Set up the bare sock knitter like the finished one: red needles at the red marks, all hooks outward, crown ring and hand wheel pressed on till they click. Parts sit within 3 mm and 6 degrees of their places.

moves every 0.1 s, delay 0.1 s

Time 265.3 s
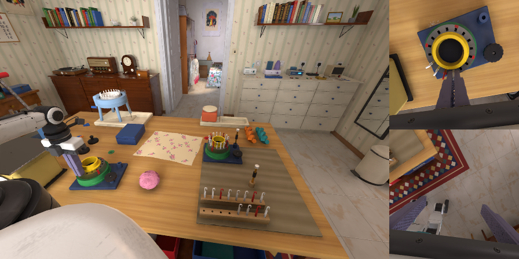C531 R609550247500600500570500428128e608505176 L382622364500600500599500483003e380544290 E546532

L500500500500500500505
L500499500
L499494500
L499486499e499500496
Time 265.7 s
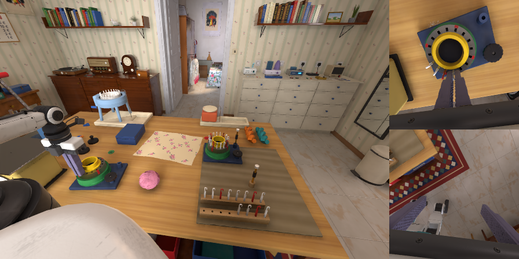C531 R609550247500600500570500428128e608505176 L382622364500600500599500483006e380544290 E546532

L500478500e499498496
L502473500e499495499
L511473499500501500500e500495500
L523477498500502500516e500498501
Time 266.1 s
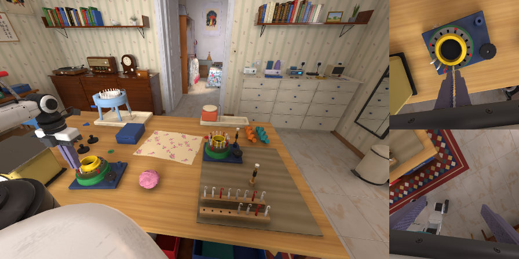C531 R609548247500600500570500428128e608505176 L383610364500600500599500483006e380541289 E546532

L540482497500505500500
L555487495499509500500
L563490494499514500500
L566493493500518499500
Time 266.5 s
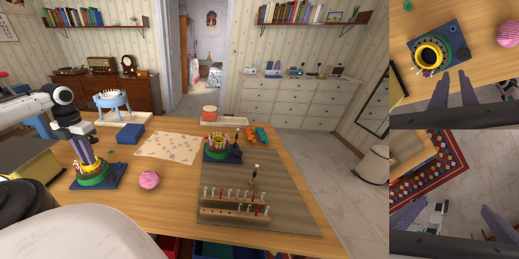C531 R609549247500600500570500428128e608505176 L402604362499600500596501472022e380541290 E546532

L566496491500520499500e506501520
L566497490500521499500e510503526
L566497490499521499500e513502531
L566498489499520499500
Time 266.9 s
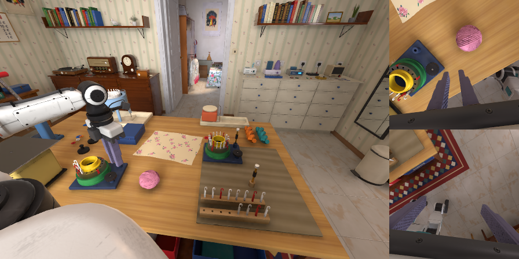C531 R609549247500600500570500428128e608505176 L428602359499600501585501448022e383541299 E546532

L566499488500520499500
L566500487500521499500
L565500486499521499500
L565500485499520499500
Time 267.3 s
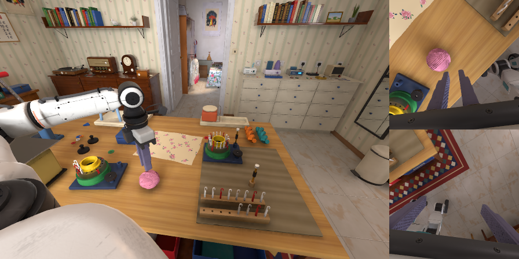C531 R609549247500600500570500428128e608505176 L461601353500600500562500421022e393540316 E546532

L565501484500520499500
L564502484500521499500
L564502483500520499500e553500535
L564504482500520499500e557498531
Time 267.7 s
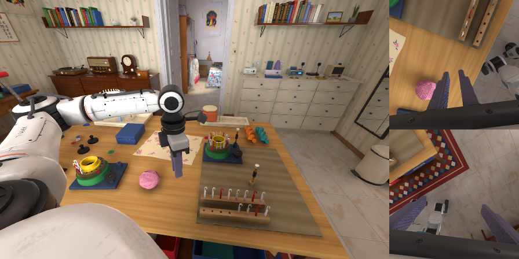C531 R609549247500600500570500428128e608505176 L489602346500600500534500406022e412541334 E546532

L564505481500520499500e561500526
L563507480500520499500e563502519
L563510479500519499500e565504512
L561513479500516499500e564505506
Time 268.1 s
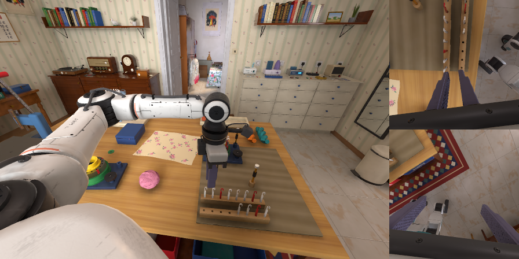C531 R609549247500600500570500428128e608505176 L517604337499600500505500400022e439541345 E546532

L553519480500511499500e554507501
L543524484500506499500
L528523490
L514520495
